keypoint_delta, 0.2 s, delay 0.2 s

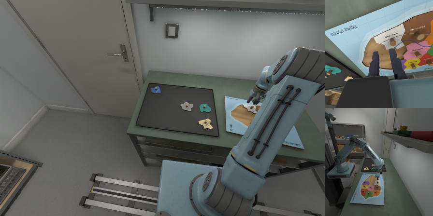R 533 565 486, 1 100 -1, 94 -1 -34, 22. Base. Camera 637, 0 79 61, 100 0 0

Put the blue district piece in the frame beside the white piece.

R410486526505501503493501497 B500500500
